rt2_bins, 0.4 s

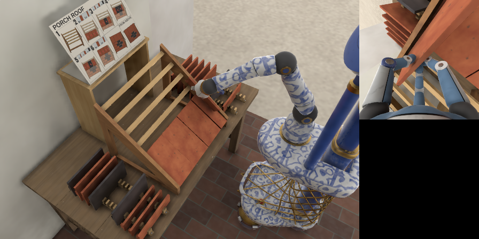R 579 94 998, 46 -48 -75, 22 88 -43, 4, tips 0 -16 146, 2 5 145, -7 5 143. Base. Camera 45 1123 2173, 34 -53 -78, -85 -53 -1

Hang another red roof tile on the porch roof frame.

0 143 156 105 81 125 98 199 128 128 129 128 128 128 128 128 128 128 128 128
